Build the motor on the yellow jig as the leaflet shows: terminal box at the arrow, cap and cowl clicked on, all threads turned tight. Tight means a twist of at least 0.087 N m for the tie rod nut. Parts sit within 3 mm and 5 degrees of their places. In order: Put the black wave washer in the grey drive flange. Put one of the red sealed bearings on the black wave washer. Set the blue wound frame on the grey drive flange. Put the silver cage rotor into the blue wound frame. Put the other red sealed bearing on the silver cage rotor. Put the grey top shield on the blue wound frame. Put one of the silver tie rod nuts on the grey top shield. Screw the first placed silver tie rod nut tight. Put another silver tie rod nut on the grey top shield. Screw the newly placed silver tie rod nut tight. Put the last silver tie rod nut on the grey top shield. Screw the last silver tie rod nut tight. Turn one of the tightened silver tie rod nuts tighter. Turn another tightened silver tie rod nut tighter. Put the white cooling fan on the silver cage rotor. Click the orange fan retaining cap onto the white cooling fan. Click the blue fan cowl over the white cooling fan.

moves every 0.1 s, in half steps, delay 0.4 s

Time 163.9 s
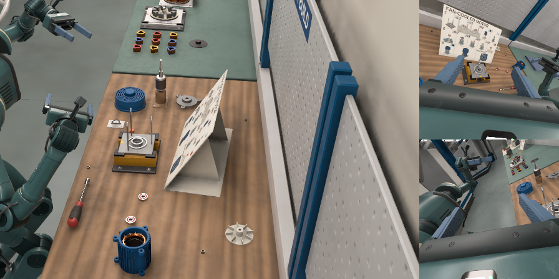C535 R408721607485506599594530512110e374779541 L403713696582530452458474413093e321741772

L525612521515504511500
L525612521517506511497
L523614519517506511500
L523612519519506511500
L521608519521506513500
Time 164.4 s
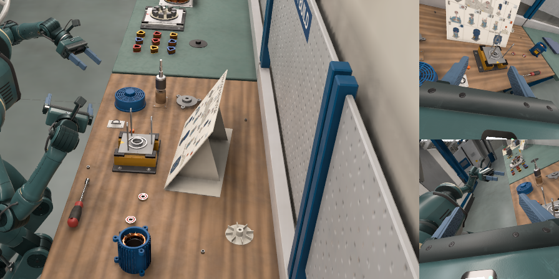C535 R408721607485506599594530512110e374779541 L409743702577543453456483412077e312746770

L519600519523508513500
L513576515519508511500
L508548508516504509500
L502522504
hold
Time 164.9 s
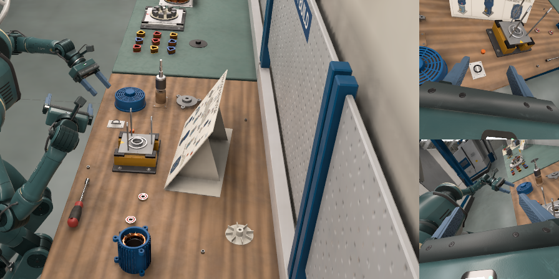C535 R408721607486506599594530512110e374779541 L415773707569558457452493413074e314756767

L500500502500500500500
hold
hold
L508510494500500500492
L519520489500500500481
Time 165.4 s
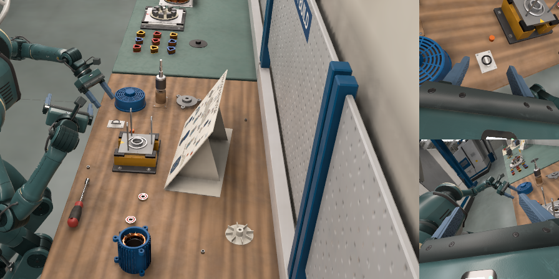C535 R408721607486506599594530512110e374779541 L417785709564567462449500414074e317759765

L527530483
L531534482500500500481
L531536482
L527532485
L517528491
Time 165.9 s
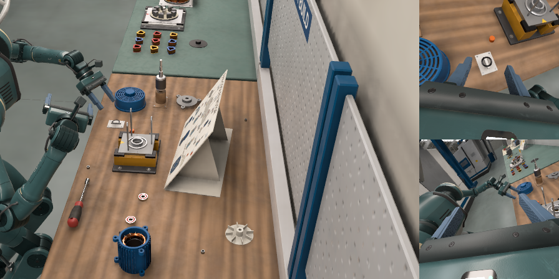C535 R408721607486506599594530512110e374779541 L420787708564567462449500414060e319762764

L510524495
L506524496
L504524496
L504522496
L504518498
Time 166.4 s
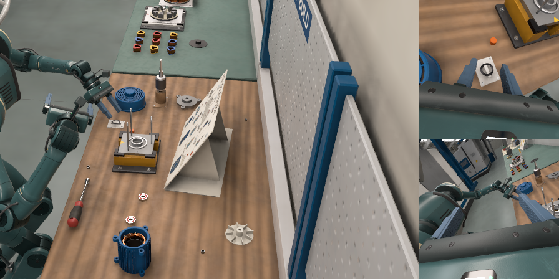C535 R408721607485506599594530512110e374779541 L426796704564567462448500414046e325770758

L504510498
L500504500
hold
L500500500500500500472
hold
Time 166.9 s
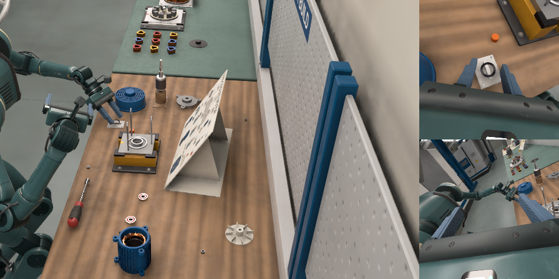C535 R408721607485506599594530512110e374779541 L428801703564567462449500414046e325772756

L500500500
hold
hold
hold
hold
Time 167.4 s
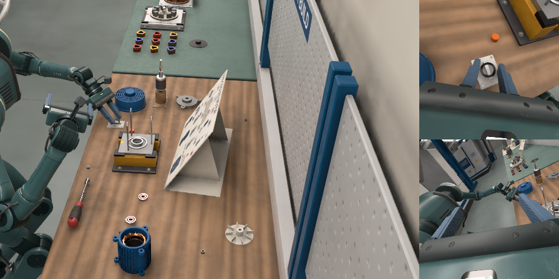C535 R408721607485506599594530512110e374779541 L428801703564567462449500414031e325772756

hold
R502502498496506500500 L500484500
R504504496494512498500 L496466498500498500500
R506506494490520495500 L486452493500492500500
R511510491486526495500 L473450484500484500500
R513514485482530497500 L456450466500480500500
R513518479480532497500 L447452449500478500500
R516522473480534497500 L454454431500478500500
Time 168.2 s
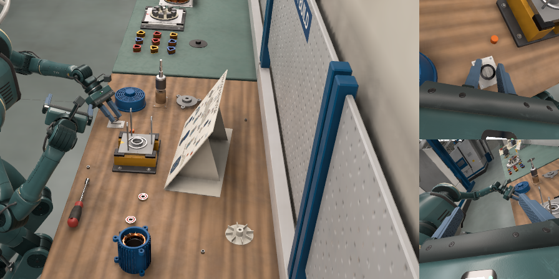C535 R409721607490508599595530507110e373779540 L427798703564567462449500414029e326771757

R518524467480534499500 L468458420500480500500
R520528461482534501500 L493460413500480500500
R520530457482532501500 L515466411500482500500
R521532453480532503500 L535472410500482500500e611520408
R521534449480534503500 L551480415500484502500e622474439
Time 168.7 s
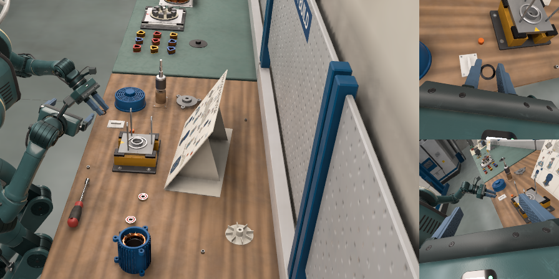C535 R412725602517523596594525477110e367777534 L417785692569567473464500407029e326775754

R521536447482534505500 L564488421500484500500e624438463
R521538445482532507500 L572494430500484500500e612428466
R521538445481532509500 L572502438500484500500e590436461
R521538443483534509500 L567510448500484500500e570446460
R519536441483534509500 L552516465498486500500e548458469
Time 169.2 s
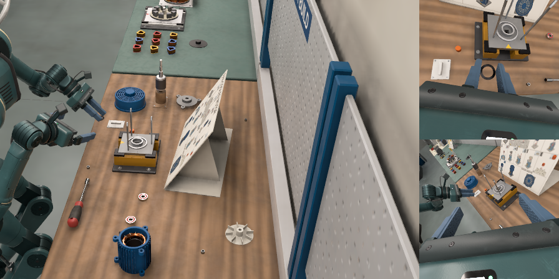C535 R418734589546541579580520443110e357777530 L423777667573567487482500402029e359777732

R519536441483534511500 L535516480498488500500e529472480
R519536443483534511500 L516512493e515486491
R517538443485534513500 L506506498
R515536445487532513500
R515532447487532515500
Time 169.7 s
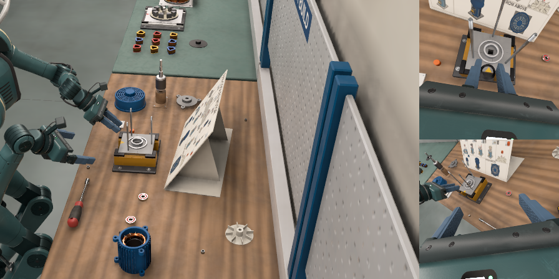C535 R423743576561554558560515422110e351776529 L439778654575566497496500400029e374765723

R513532449487534515500
R513528453489534515500
R508526458491534518500
R508524460491534518500
R506520466491534518500
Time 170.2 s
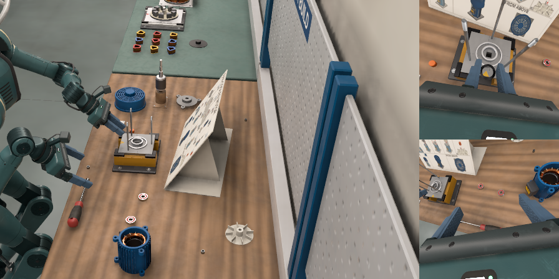C535 R427752561567568530533510406110e347774526 L441779653575566499498500400029e376764722

R504516470493532518500e508448468
R501512478495532518500e510442466
R499510484497530516500e512442471
R499506490497522512500e511452477 L500500500
R498502494498514508500e507464484
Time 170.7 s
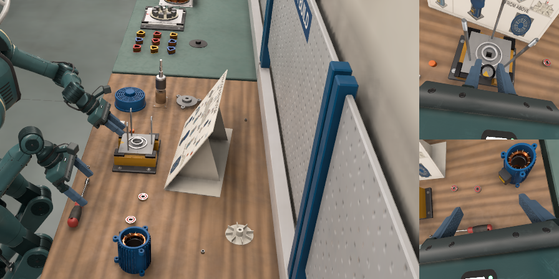C535 R430760549560580502498504400110e349764519 L441779653575567499498500400029e376764722

R500500498
R500500500500502502500
hold
hold
L516502499e510486501
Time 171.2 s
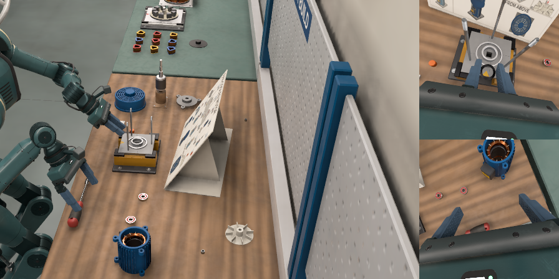C535 R430762546550586489478500402110e351754514 L441779653575567499498500400029e376764722

L534506498e520468501
L552508499e526454501
L558510499e526450497
L550512499e522458495
L536516498e512478495
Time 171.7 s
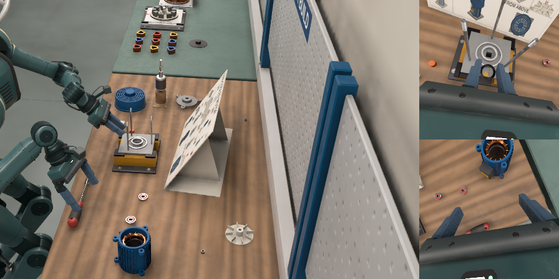C535 R430762546549586489477500403110e351753514 L442779653575566499498500400029e377762722

L520520499
L508522500
L500520500
L500514500
L500508500
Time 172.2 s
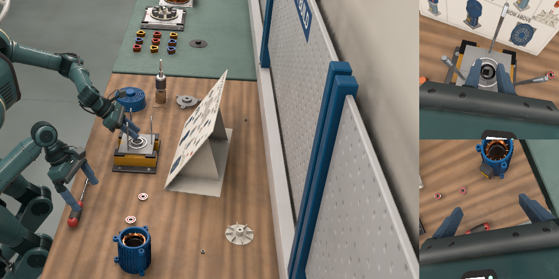C535 R430762546549586489478500403110e351753514 L455783653575567499498500400029e382753721

hold
hold
hold
hold
L500500500500500500511
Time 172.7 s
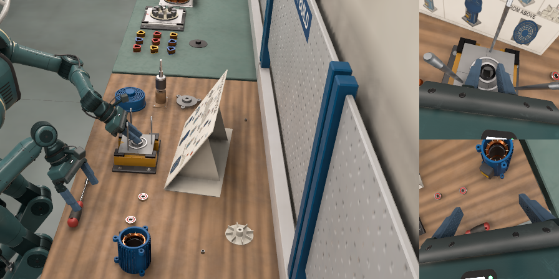C535 R430762546549586489478500403110e351753514 L456787653575567499498500400029e382754721

hold
hold
hold
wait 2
R504506502500494496500 L496484500
R510512509498488492484 L490470499
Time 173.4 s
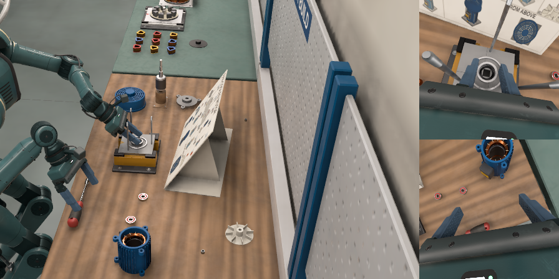C535 R430762546549586489478500403110e351753514 L456787653575567499498500400040e382754721

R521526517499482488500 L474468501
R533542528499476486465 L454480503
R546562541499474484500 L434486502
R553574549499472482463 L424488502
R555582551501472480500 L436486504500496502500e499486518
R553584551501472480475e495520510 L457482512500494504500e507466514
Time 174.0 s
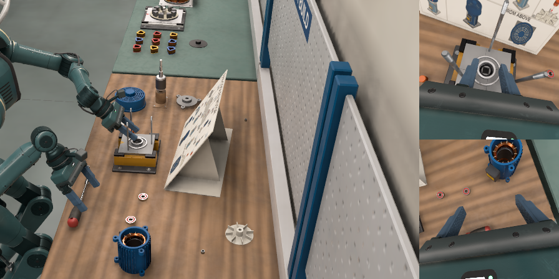C535 R434767549556582495490500401088e348757515 L450781653575566498498500400040e381753723

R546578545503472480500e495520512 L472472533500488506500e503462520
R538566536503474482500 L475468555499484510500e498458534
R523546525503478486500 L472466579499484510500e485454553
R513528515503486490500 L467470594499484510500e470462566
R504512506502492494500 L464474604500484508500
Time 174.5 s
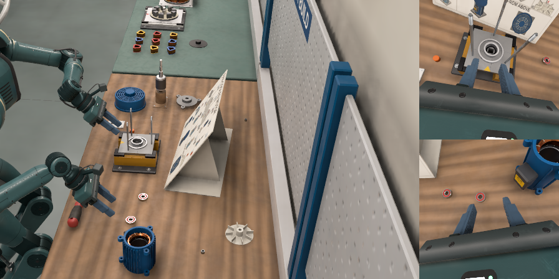C535 R448787562569572510515500401045e347762518 L436776656573568501503499400040e381749729

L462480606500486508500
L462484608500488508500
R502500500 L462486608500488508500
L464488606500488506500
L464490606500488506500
